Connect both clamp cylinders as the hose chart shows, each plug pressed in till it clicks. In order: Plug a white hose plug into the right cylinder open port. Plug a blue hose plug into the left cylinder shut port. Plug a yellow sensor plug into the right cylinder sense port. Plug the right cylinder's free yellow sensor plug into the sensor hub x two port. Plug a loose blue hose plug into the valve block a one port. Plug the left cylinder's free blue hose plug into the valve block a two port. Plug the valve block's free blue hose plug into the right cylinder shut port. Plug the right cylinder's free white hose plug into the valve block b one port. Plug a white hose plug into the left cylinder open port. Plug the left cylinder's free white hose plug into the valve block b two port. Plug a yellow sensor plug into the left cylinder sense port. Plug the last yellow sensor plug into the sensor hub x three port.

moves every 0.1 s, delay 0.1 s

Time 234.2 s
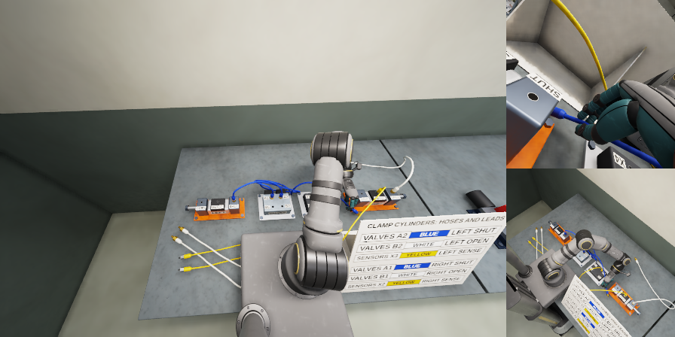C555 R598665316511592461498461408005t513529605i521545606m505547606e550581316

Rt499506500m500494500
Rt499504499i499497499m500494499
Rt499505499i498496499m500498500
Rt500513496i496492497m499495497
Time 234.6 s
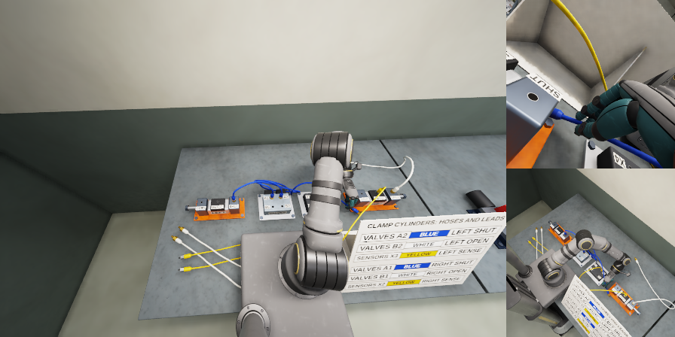C555 R598665316511592461498461408001t513529606i522543606m506542606e550581316

Rt502521493i496489496m499493496
Rt502525490i495487494m499491494
hold
Ri494488495m499491495
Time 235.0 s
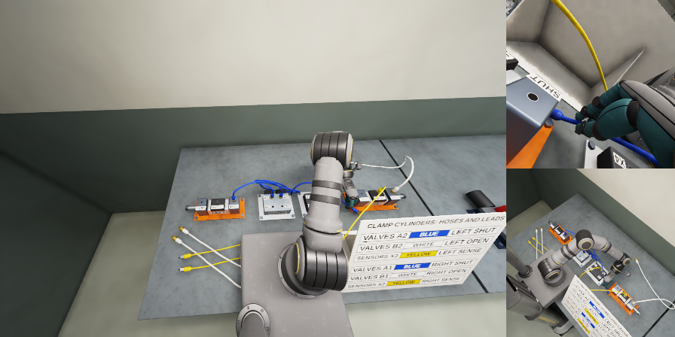C555 R598665316511592461498461408000t514531605i523542605m504540605e550581316

hold
Ri493489495
hold
Ri494489495
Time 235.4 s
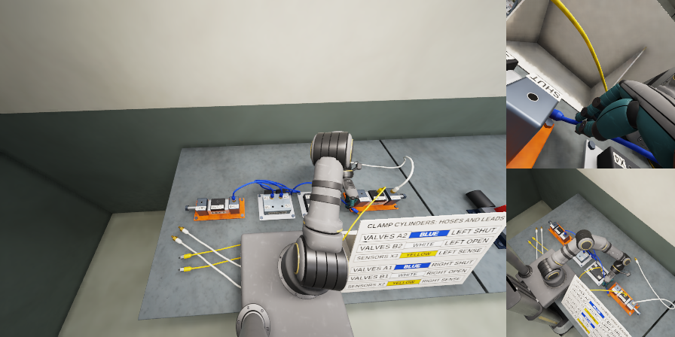C555 R598665316511592461498461408000t513531605i521541605m506539604e550581316

Ri496488495
R500499500t503524490
R498494501500500499500
R495488502501500497500
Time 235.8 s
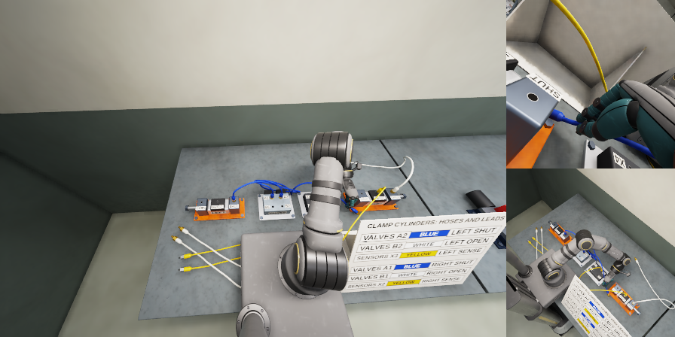C555 R598664316511592461498461408000t512531605i520542605m506538604e550581316

R491480503502501495500
R488473504502501493500
R487469507503500491500
R487467511504498490500
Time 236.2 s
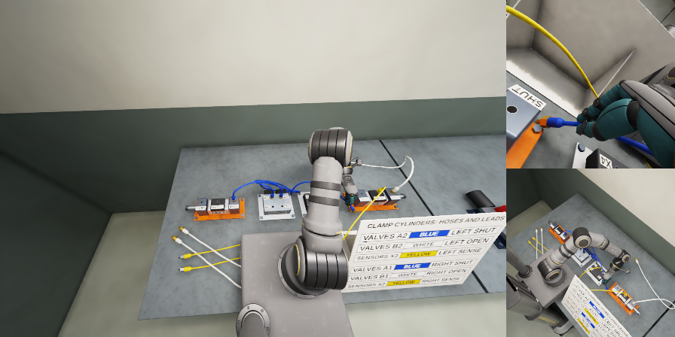C555 R596659316515592463495463407000t512531605i520542605m506539604e547577314

R490471521507492488500
R494478532510486487500
R499486541512480487500
R504494545514477488500
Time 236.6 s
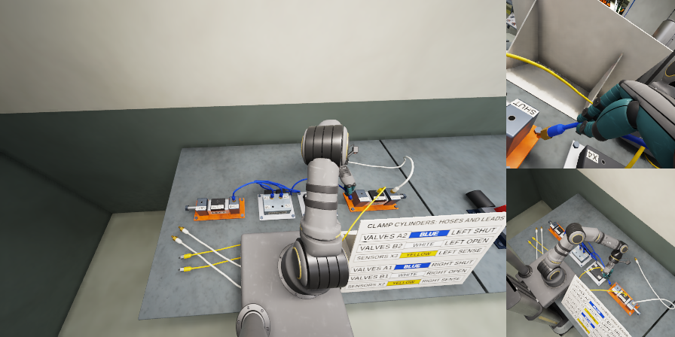C555 R593649324532591473500472404000t512531605i519542605m506539604e540571309

R508503546514476491500e490497497
R512512544513475494500
R516519541512476497500
R518524538511477500500
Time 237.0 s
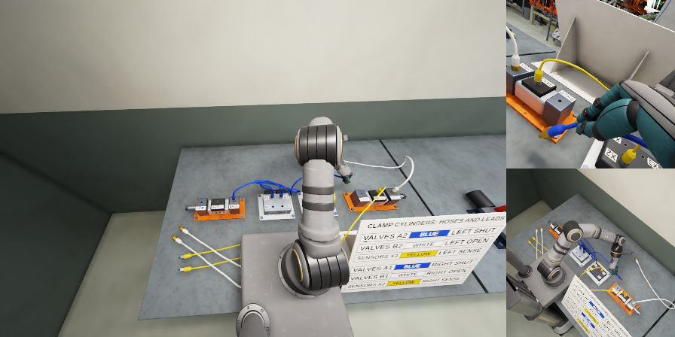C555 R596650340545589497523485404000t512531605i519542605m506539604e536570308

R519528535510478502500
R520529533509479503500
R518530528507481503500
R516529523505484503500
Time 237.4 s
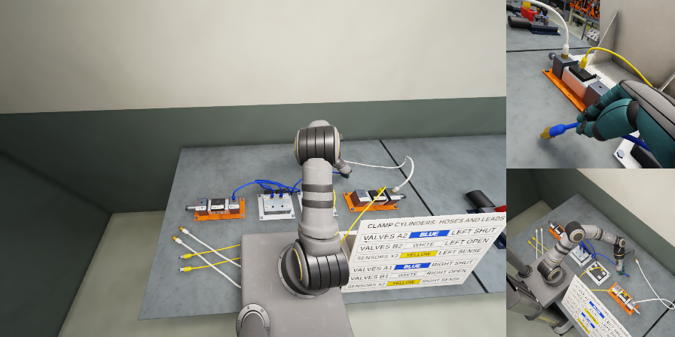C555 R602659352541589517546495411000t512531605i519542605m506538604e537573311

R513528516503487503500
R510525511501491503500
R507521507500493503500
R505517504
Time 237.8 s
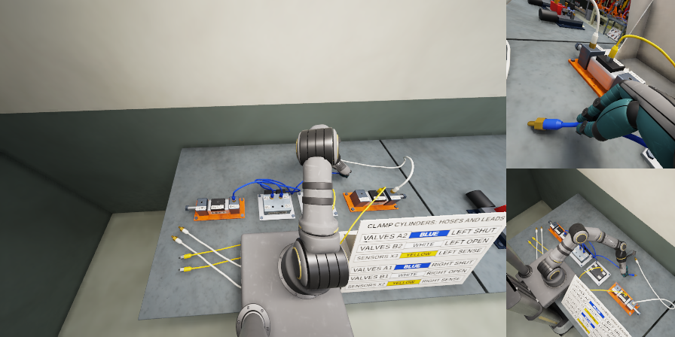C555 R606668357536590525558499418000t512531605i519541605m506538604e539577314

R503511503500497501500
hold
R501502501
hold
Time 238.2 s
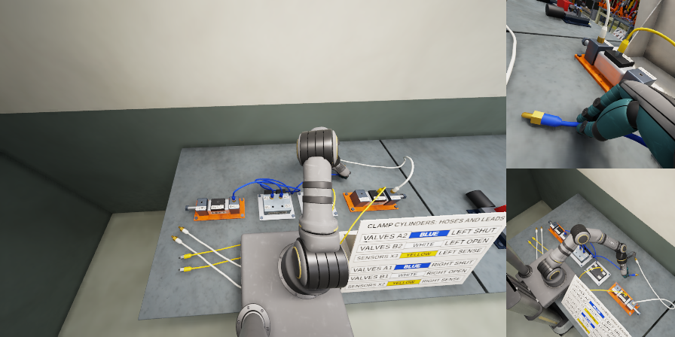C555 R607672358534591526560500420000t512531605i519541605m506538604e540580316

hold
Rt502520492i498491496m499496498
Rt501509496i500500499m500505500
Rt501495499i501513501m500515501
Rt500490500i500512500m500519502
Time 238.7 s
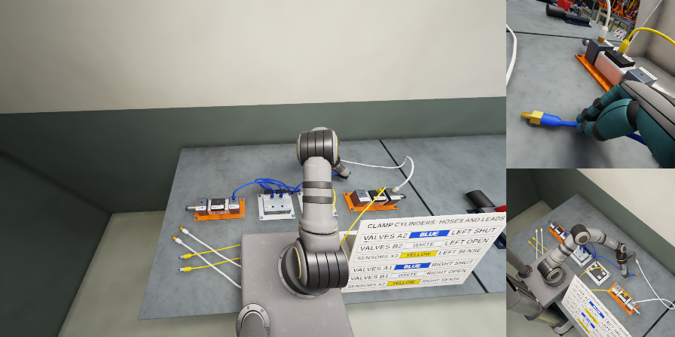C555 R607672358534590526561500420000t513531605i520541605m506539604e540580316

Rt501488500i500515499m499519502
Rt500492500i498511498m499514501
Rt500497500i499506499m499506500
Ri499500500m500499500
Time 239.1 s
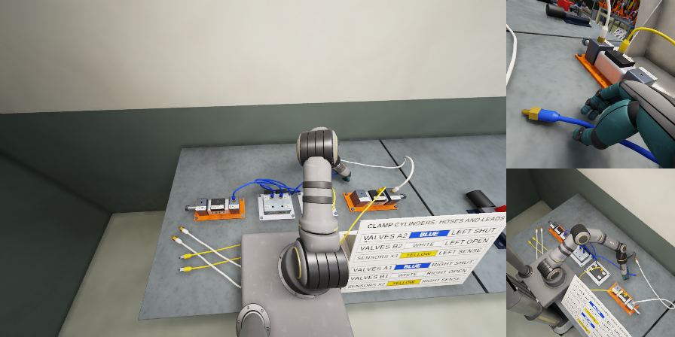C555 R607672358534591526561500420025t513521605i520558605m505559605e540580316

Ri500497501
R500499500m501497500
R501495501499498500500
R503490504498495500500m500499500
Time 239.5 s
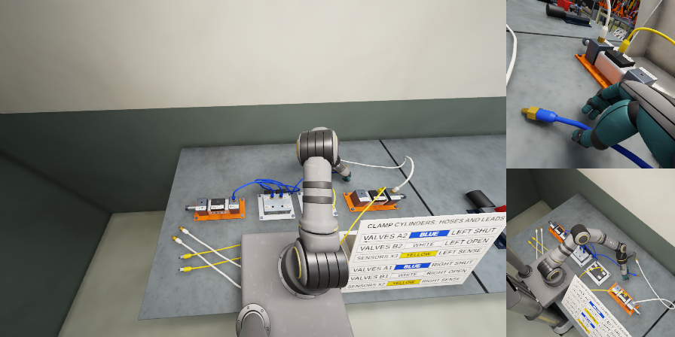C555 R607672358534591526561500420025t513521605i520558605m505559605e540580316

R505485508496491500500
R507482511493487500500
R508483514492483500500
R509486516491481500500
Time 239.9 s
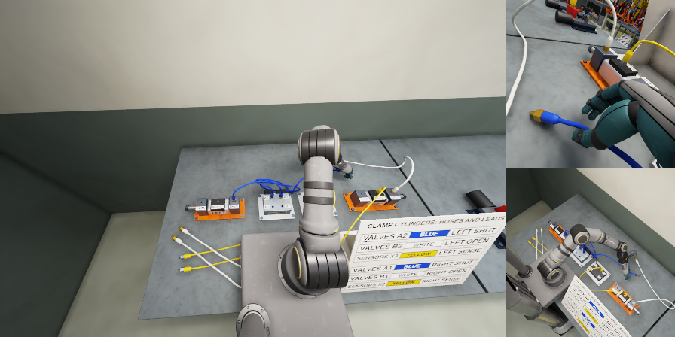C555 R608668360531592525567497426024t513521605i520557605m505558605e541578315

R508490516491482500500
R507494514492484500500
R505496510494488500500
hold
